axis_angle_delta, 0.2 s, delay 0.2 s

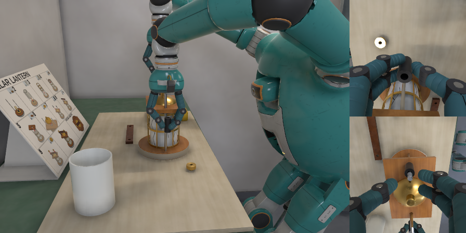R 490 -73 262, 0 -1 -100, -100 -2 0, 27, tips 0 -23 145, 12 22 146, -12 22 146. L 490 148 157, -1 0 -100, 100 1 -1, 6, tips 0 12 145, 12 -11 146, -12 -12 146. Base. Camera 549 830 403, -11 -94 -31, -99 11 1

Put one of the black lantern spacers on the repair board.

right position: -0.1 0.1 0.0; rotation: 0.48 0.88 -0.02 0.3; gripper: 2.7; thumb: 0.0 0.0 0.0; index: 0.0 0.0 0.1; middle: 0.0 0.0 0.0
left position: 0.0 0.0 -9.3; rotation: -0.46 -0.87 0.19 0.2; gripper: 0.0; thumb: 0.0 -1.6 -0.8; index: 0.0 1.1 -0.5; middle: 0.0 1.2 -0.5
